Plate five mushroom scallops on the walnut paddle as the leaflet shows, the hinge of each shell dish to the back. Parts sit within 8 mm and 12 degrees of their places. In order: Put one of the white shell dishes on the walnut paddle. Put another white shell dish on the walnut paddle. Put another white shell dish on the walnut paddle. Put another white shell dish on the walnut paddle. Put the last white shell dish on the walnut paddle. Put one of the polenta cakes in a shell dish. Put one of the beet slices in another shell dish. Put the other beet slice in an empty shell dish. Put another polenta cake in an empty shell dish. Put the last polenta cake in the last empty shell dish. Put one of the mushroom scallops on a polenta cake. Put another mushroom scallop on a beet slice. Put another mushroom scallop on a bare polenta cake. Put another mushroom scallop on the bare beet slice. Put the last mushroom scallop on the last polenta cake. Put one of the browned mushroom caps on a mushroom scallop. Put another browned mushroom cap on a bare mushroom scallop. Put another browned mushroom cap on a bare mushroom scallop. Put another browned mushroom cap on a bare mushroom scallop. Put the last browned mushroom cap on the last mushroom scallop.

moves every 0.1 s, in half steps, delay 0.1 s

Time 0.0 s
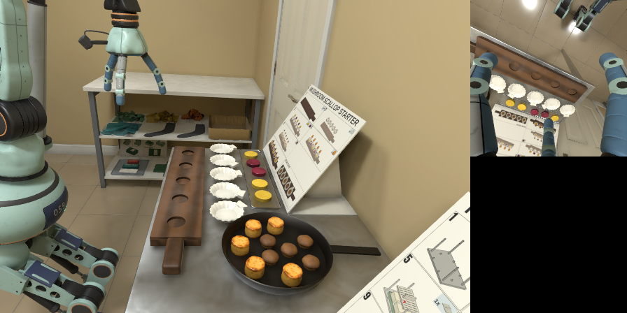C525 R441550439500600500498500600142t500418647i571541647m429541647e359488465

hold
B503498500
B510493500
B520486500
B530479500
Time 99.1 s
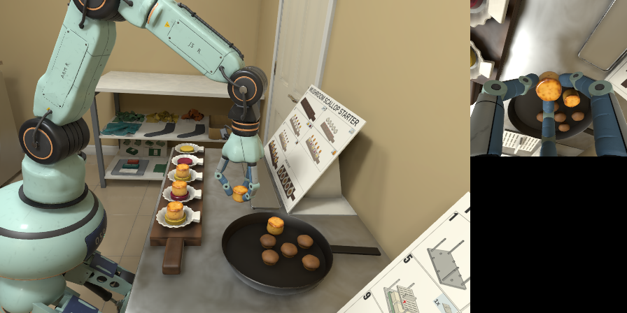C525 R512597408501600499600499504033t500476647i521512646m478512646e437498425

R441498594501466502500
R442498592502468501500
R442498592502468501500
R439500593501466502500
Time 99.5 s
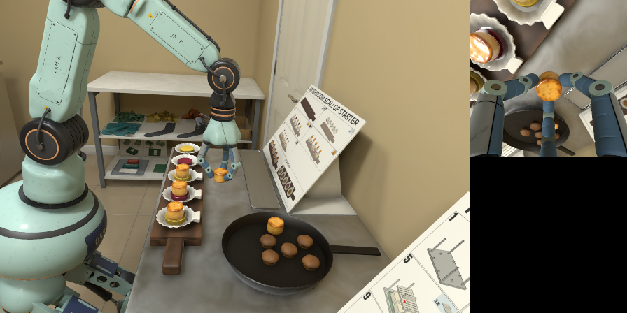C525 R499597428501600500596499529033t500476647i521512646m478512646e425492431

R441500594501466502500t500505498i494497498m505496498
R443498592502466501500
R444498590502468501500
R446498585502468501500
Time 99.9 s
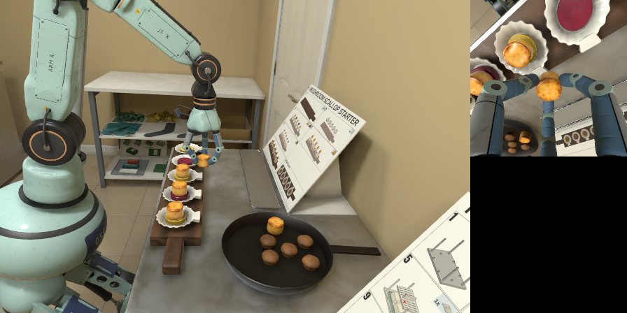C525 R486596449501600499585499553033t500476646i521512646m478512646e415489432

R457500567501466502500
R471500546501468502500
R487500525502480501500
R495500509502494501500
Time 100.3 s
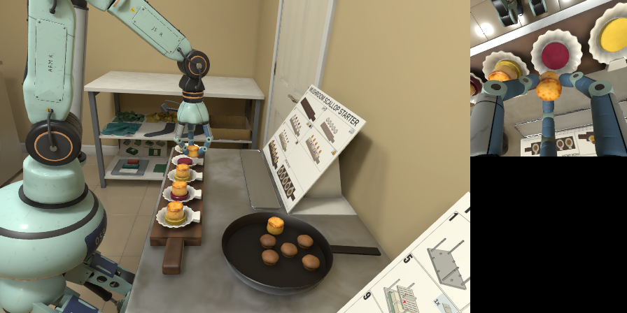C525 R478596462501600500570500571033t500476646i521512646m478512646e411489431

R500500500
hold
R499500502
R487504509
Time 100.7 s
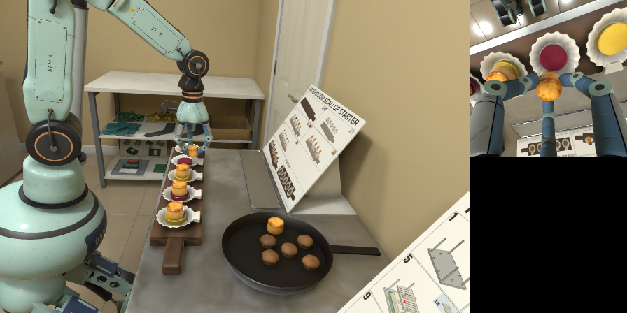C525 R478596462500600500569500572033t500476646i521512646m478512646e411489431

R475508516
R472516517
R477526516
R487526509
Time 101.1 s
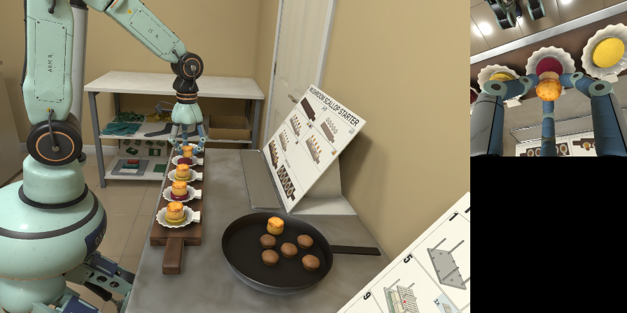C525 R473599465501600500570499572033t500476646i521512646m478512646e410488430

R497520503t500503498i496498499m504497498
R500510500t500501500i499499500m501499500
Rt500499500i501501500m499501500
Rt500497500i503502500m497502500
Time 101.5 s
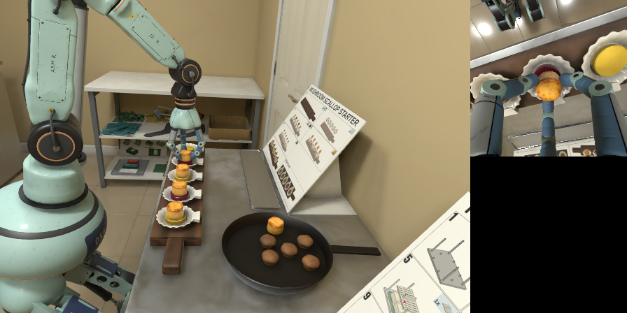C525 R472603466500600500570500572034t500475646i522513647m478512646e412489431

Rt500496500i504502500m496502500
hold
Rt500497500m499501500
Rm500501500
Rm500501500
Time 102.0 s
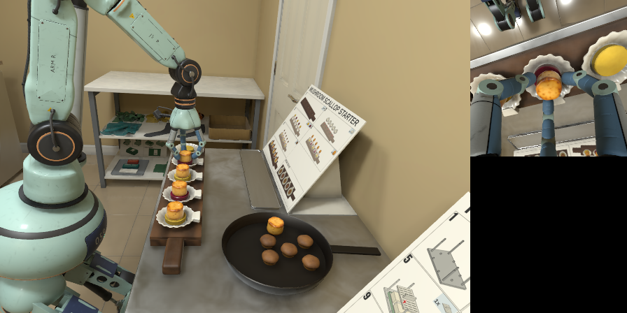C525 R472603466500600500570499572043t500470646i526515647m474515646e411489431

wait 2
R500482500
R503464497
R518466480500496500500
R538480461500492500500
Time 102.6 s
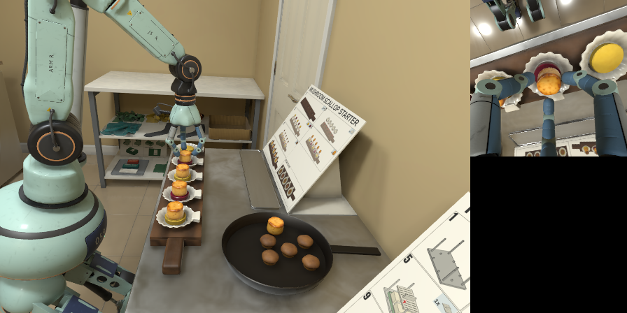C525 R472599466500600500570500572044t500470646i526515647m474515646e409488430

R556494441500490500500
R568502427500486500500
R571506422498480499500
R574510419498476499500
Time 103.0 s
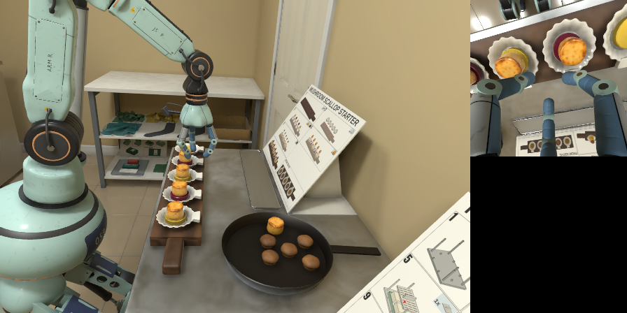C525 R483596454500600501564499577044t500470646i526515647m474515646e412489431

R574510419498474499500
R574510419499474498500
R574512419499472498500
R574512419498470499500
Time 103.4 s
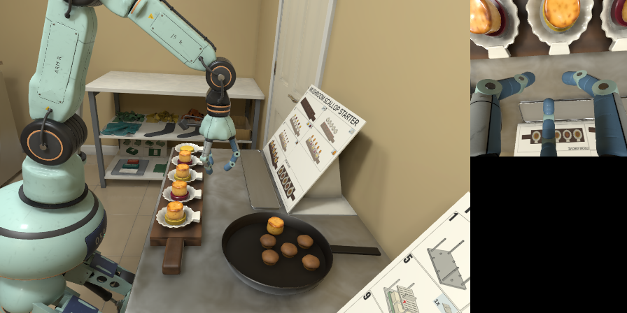C525 R499598436500600501548499588044t500470646i526515647m474515646e424492432

R576512419498470499500
R576512419499472498500
R574512421499474498500
R574510421499476498500
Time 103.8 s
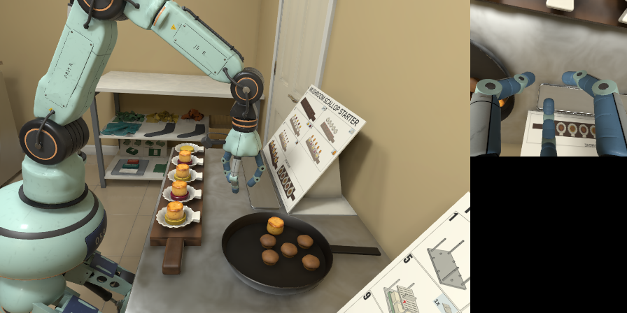C525 R513600420500600501530499595044t500470646i526515647m474515646e439499428

R573510423498480499500
R568510425498484499500
R553510444499488498500
R535506462499492498500
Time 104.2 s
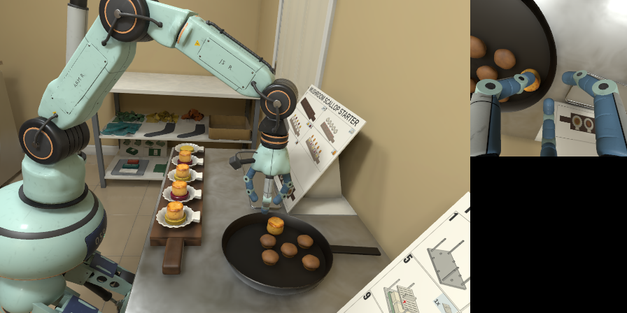C525 R531603401499600500512500599044t500470646i526515647m474515646e453508421

R518502480
hold
hold
hold
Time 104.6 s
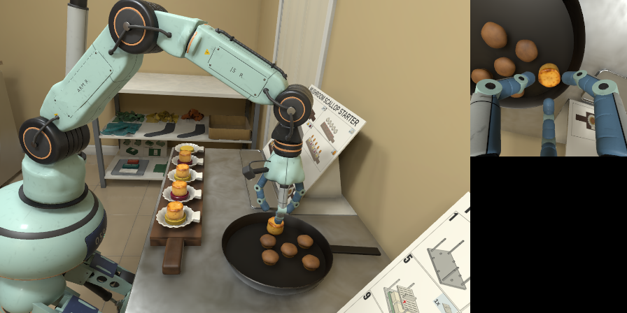C525 R536603395500600500508500600044t500470646i526515647m474515646e457512418

hold
R499522502
R499542502
R502542501
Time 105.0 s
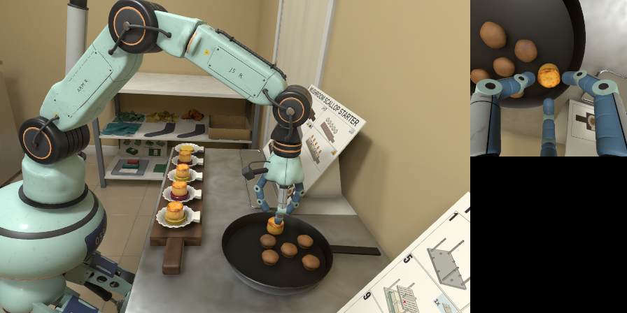C525 R536604396501600500508500600044t500470646i526515647m474515646e457513418

R502532501
R498518499
hold
hold
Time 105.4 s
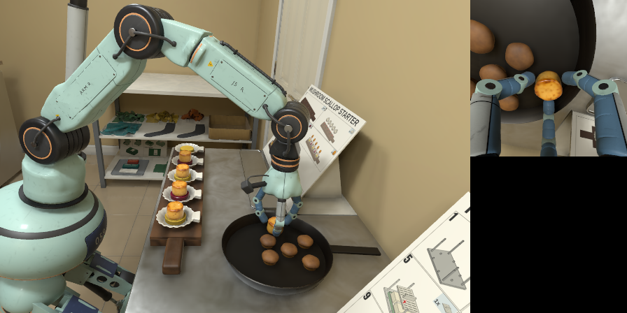C525 R536612396500600500508500600044t500470646i526515647m474515646e459515418

Rt500505500i495497500m505497500
Rt500511500i490494500m510494500
Rt500511500m510494500
Rt500501499i496498498m503498498
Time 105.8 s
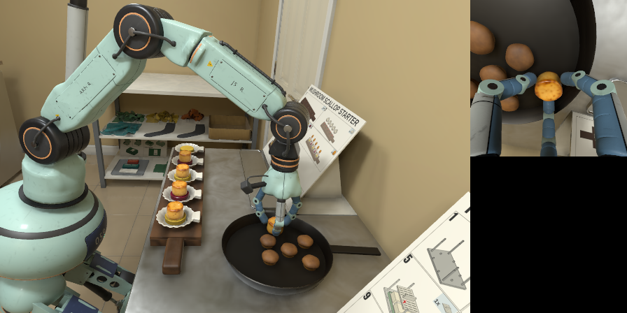C525 R536612396500600500509500600036t500474646i523513647m477513647e459515418

Rt500503497i493496496m506496496
hold
Ri494497497m506497497
hold
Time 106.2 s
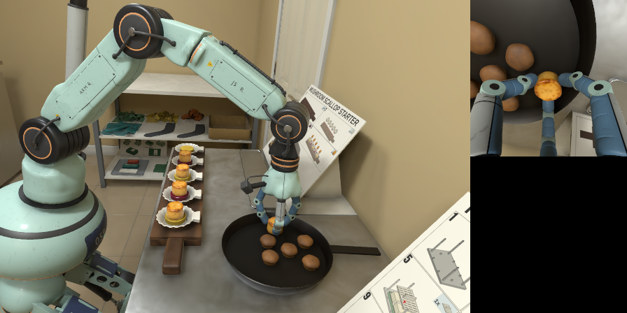C525 R536612396500600500509500600034t500475646i521512646m478512646e459515418

Rm505498498
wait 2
R500476500
R499450504
R488440522
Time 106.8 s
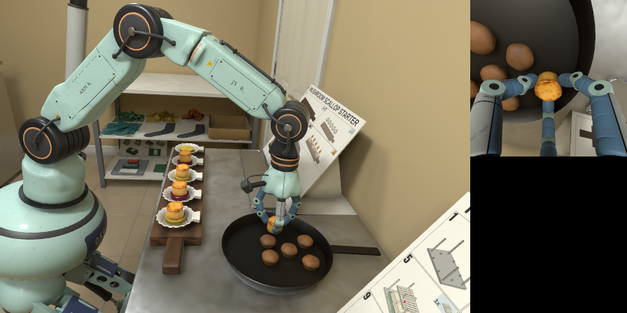C525 R536610396500600500509500600033t500475646i521512646m478512646e459514418

R473442544
R456456569
R446474585
R442488592
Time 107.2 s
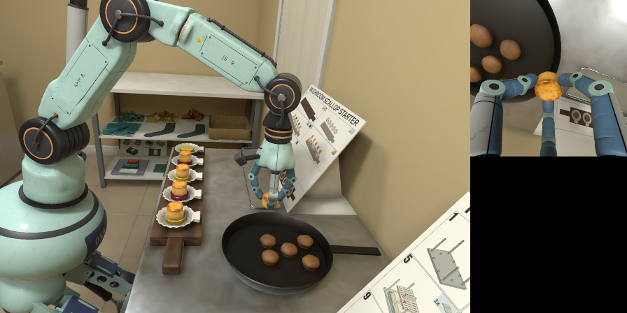C525 R532599403501600500509500600033t500475646i521512646m478512646e450506423

R440496596
R439498595
R439498593
R441498594
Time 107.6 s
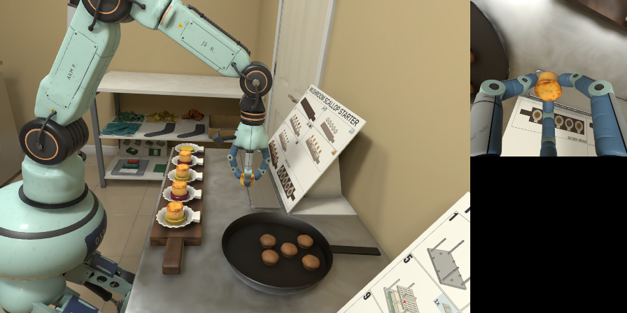C525 R517597426501600499509501600033t500475646i521512646m478512646e438498430

R441498594
R441500594
R439500595
R441498594
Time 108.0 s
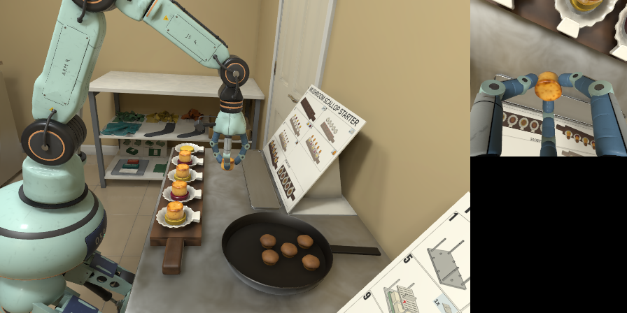C525 R504597446501600499509501600033t500475646i521512646m478512646e428493434

R441498594
R440498596i495496498m506498498
R441498594
R441500594
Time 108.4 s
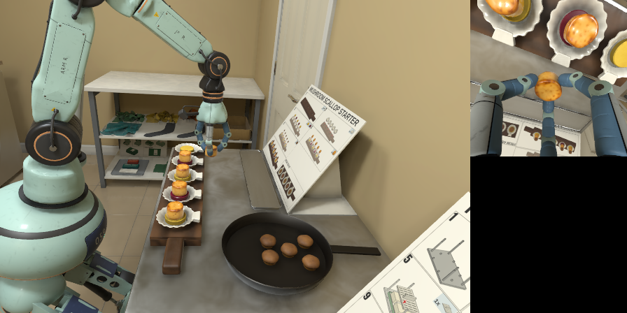C525 R491596467501600499509501600033t500475646i521512646m478512646e422491436

R447500587
R458500569
R471500546
R485500525
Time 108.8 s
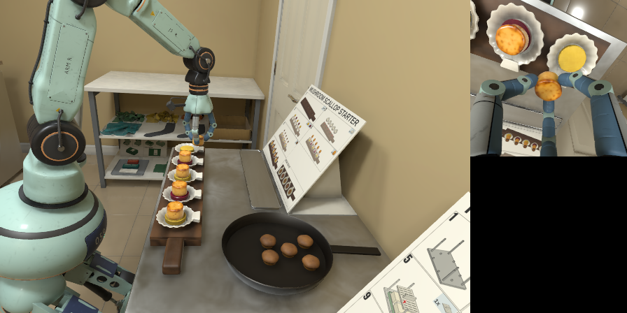C525 R479596486501600499509501600033t500475646i522511646m479513646e421491438

hold
hold
R502500499502500501500
hold
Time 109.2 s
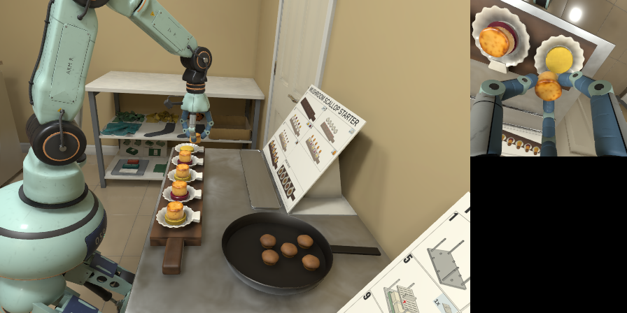C525 R477596489500600500509500600033t500475646i522511646m479513646e421491438

hold
R484502504
R469508508
R465518507
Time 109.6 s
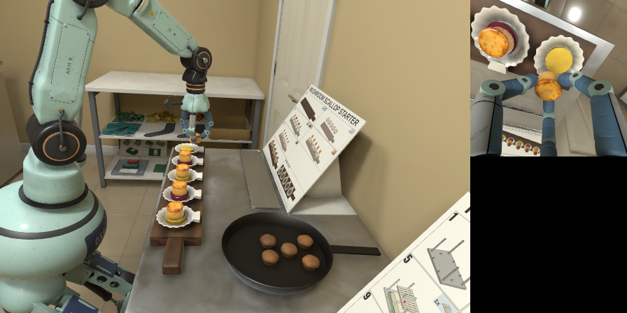C525 R476597489500600500509500600033t500475646i522511646m479513646e420491438

R471526507
R484524504i494498498m505497498
R496520501t500503499i496498498m503498498
Rt500501500i499499500m501499500
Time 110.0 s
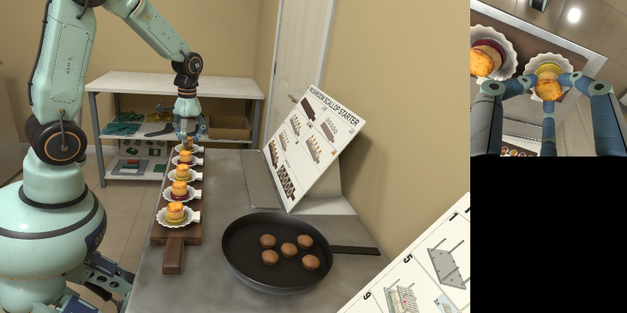C525 R470601490500600500509500600033t500475646i522511646m479513646e420491438

R500504500t500499500i501500500m499501500
R500500500t500497500i503501500m497502500
Rt500497500
Ri502501500
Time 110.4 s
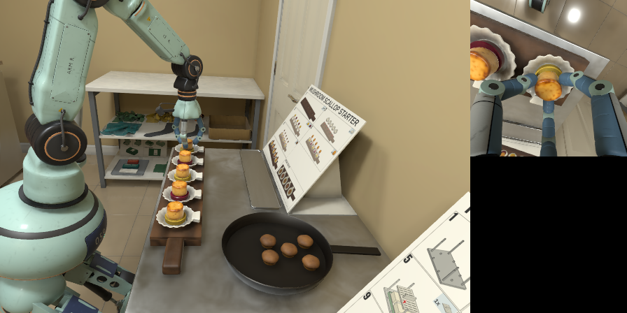C525 R470603490500600500509500600037t500474646i523512647m477513646e420491439

Ri502502500
Rt500498500i502502500m499501500
hold
Rt500498501m499501501
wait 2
R500480500
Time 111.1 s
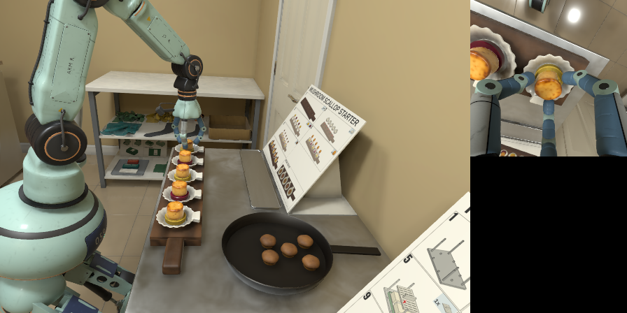C525 R470603490500600500509500600044t500470646i526515646m474515646e420491439

R504462495t500501500i499500500m501499500
R515466475500502500500t500505498i495498498m505497498
R530480452t500501500i500501500m501499500
R546492430500504500500i500500501
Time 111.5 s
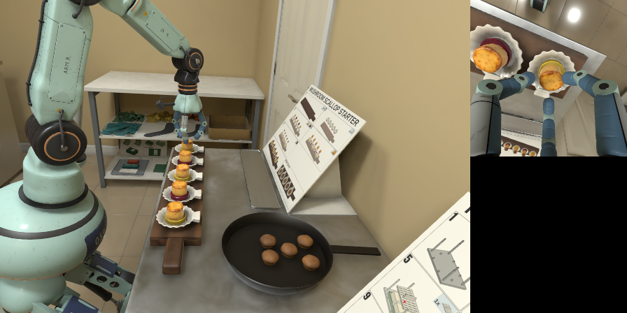C525 R472597488500600501509499600042t500471647i525514646m475515646e418490436

R554500415500506500500t500499501
R557506408498510499500
R559508406498510499500
R561508405498512499500
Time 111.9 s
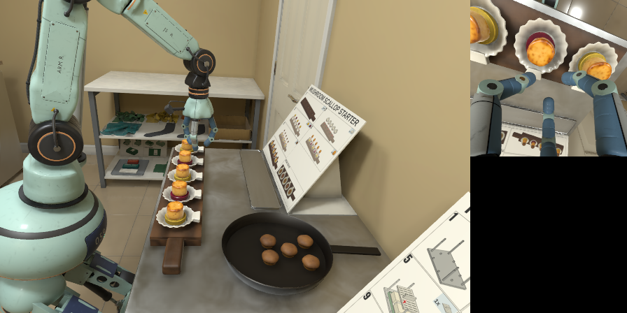C525 R482596470500600501514499599042t500471647i525515647m475514647e417490434

R559508406498512499500
R559510406498512499500
R560510404499514498500
R559510406499516498500
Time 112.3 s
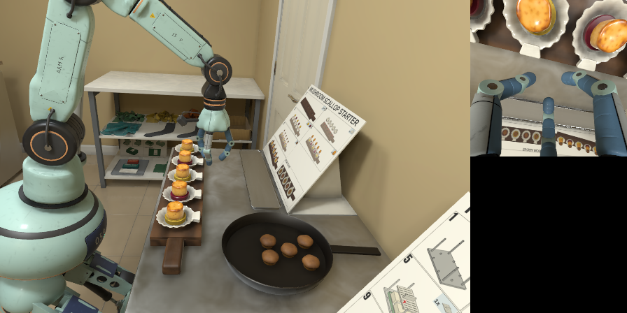C525 R495598450499600501523499597041t500471647i525515647m475514647e423492433

R560508404498516499500
R559510406498516499500
R559510406498516499500
R559510406498514499500
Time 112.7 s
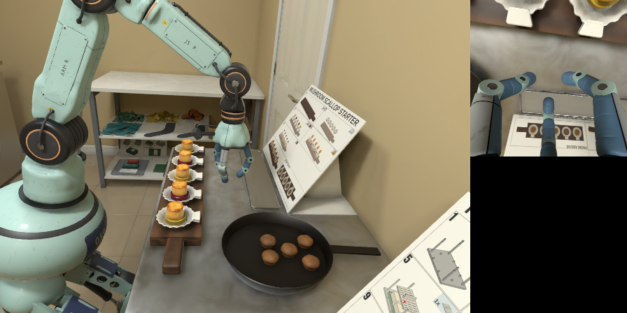C525 R508600429500600501534499594041t500471647i525515647m475514647e433495431

R561510405498514499500
R561510407498514499500
R559510406499512498500
R559510406499510498500
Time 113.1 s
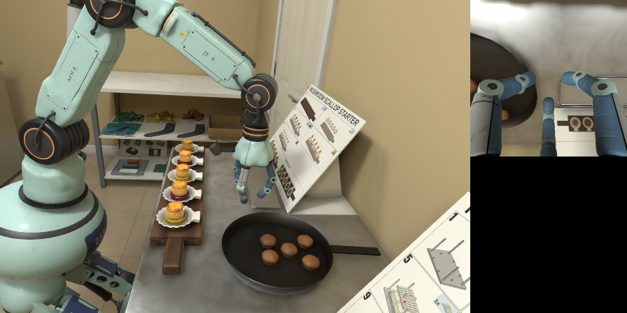C525 R520602411500600501543499590041t500471647i525515647m475514647e445502424

R558508408498510499500
R556510410498510499500
R553510415498508499500
R541506433
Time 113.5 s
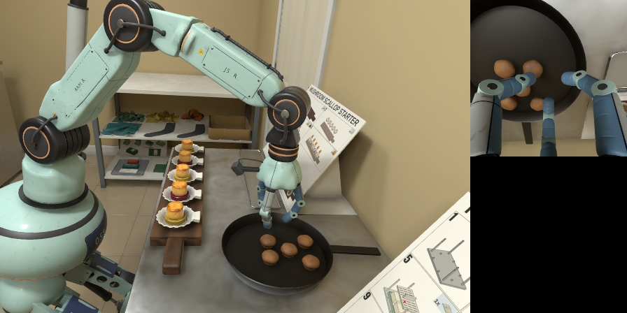C525 R532603390500600501550499587041t500471647i525515647m475514647e457513415

R529504454499502498500
R515502477
hold
hold
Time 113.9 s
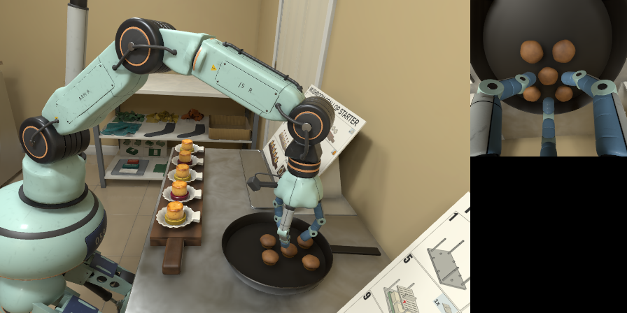C525 R541605376500600500553500585041t500471647i525515647m475514647e463521409

hold
hold
R500522500
R500544500
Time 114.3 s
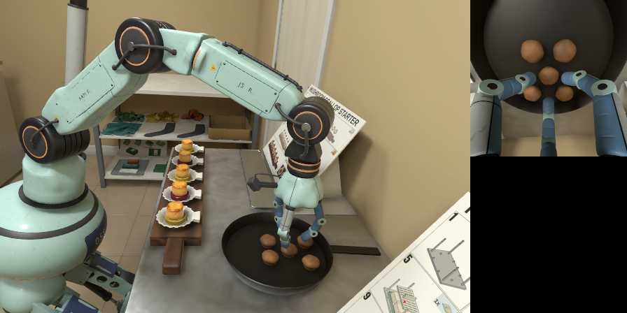C525 R541605376501600500553500585041t500471647i525515647m475514647e463520409

R500544500
R499534502
R500518500
hold
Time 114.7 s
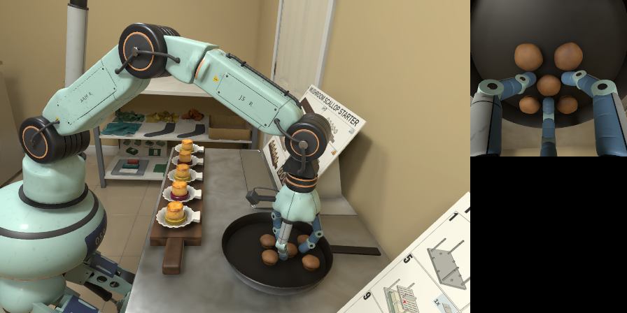C525 R541613376501600500553500585041t500471647i525515647m475514647e465523408

hold
Rt500506500i495497500m504498500
hold
Rt500506500i495497500m505497500
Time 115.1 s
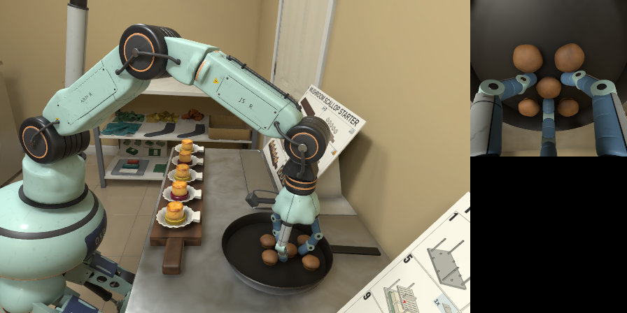C525 R541614376501600500553500585037t500474647i523514647m477513647e465523408

Rt500505500i495497500m505497500
Rt500502499i497498499m502499499
Rt500505498i493496497m506496497
Rt500506497i492495496m507496496
hold
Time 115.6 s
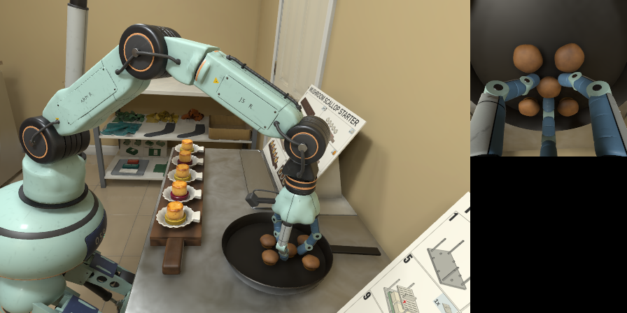C525 R541614376501600500553500585031t500477647i521512647m479512647e465523408

Ri493496497
hold
hold
R500480500
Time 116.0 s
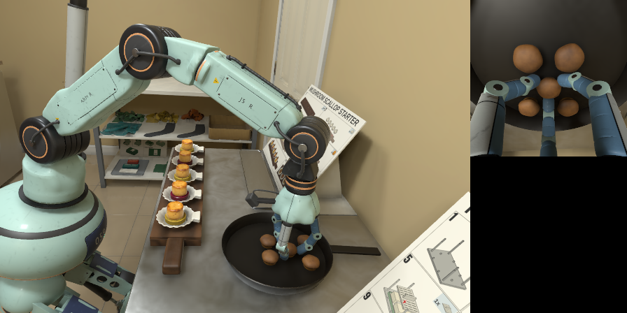C525 R541614376501600500553500585030t500478646i520511647m480512646e465523408

R497456503
R488442513
R474440528
R454448547
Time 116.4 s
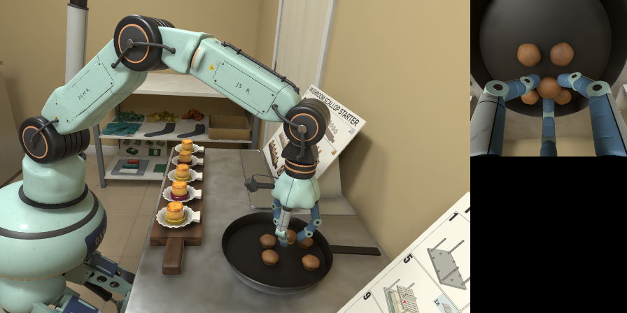C525 R540606378501600500553500585030t500478646i520511647m480512646e462519410

R439462562
R431476570499498502500
R428486573
R430490574502498501500
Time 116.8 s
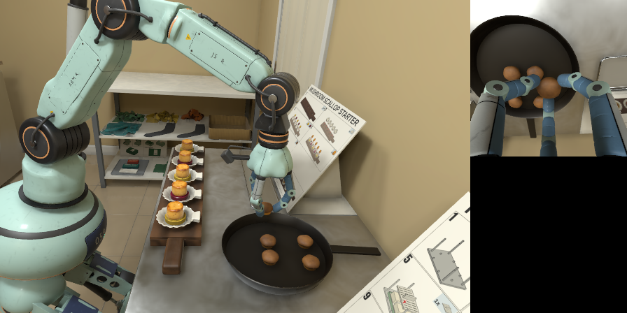C525 R525597392501600499552500585030t500478646i520511647m480512646e449506418

R430490574502498501500
R428490573501498502500
R428490573501496502500
R430490574
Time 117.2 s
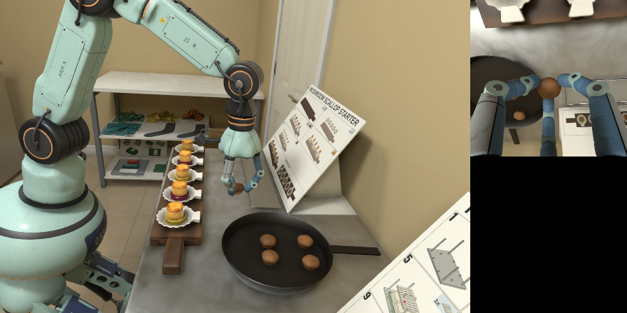C525 R510595409501600500551500586030t500478646i520511647m480512646e435496426

R430490572
R430492572501498502500
R430490574
R433490571502498501500
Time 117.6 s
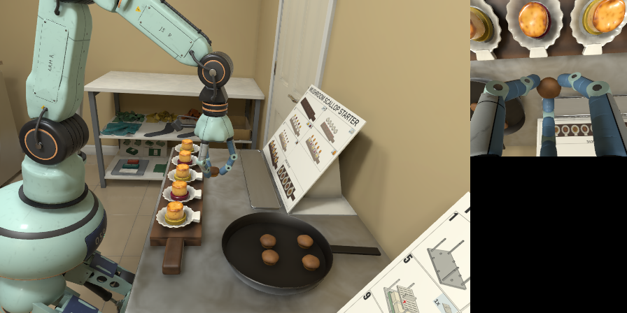C525 R494593425501600500549500587030t500478646i520511647m480512646e419490431

R436492565
R451494551
R468494535
R485496517
